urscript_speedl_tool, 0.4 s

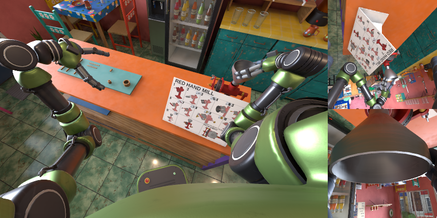R 404 441 479, -37 78 50, -79 1 -61, 113, tips 0 -68 147, 12 62 147, -12 62 147. L -246 365 394, 59 78 20, 7 -29 95, 126, tips 0 75 145, 12 -74 147, -12 -74 146. Base. Camera 782, 0 87 50, 100 0 0

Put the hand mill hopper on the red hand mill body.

speedl(in_tool([0.011, 0.000, 0.008, 0.01, 0.02, -0.01]), a=5) # right
rq_move(58) # right
set_thumb([0.000, 0.000, 0.000]) # right
set_index([0.000, 0.000, 0.000]) # right
set_middle([0.000, 0.000, 0.000]) # right
speedl(in_tool([0.000, 0.000, 0.000, 0.00, 0.00, 0.00]), a=5) # left
rq_move(0) # left
set_thumb([0.000, 0.000, 0.000]) # left
set_index([0.000, 0.000, 0.000]) # left
set_middle([0.000, 0.000, 0.000]) # left
set_base([0.000, 0.000, 0.000])
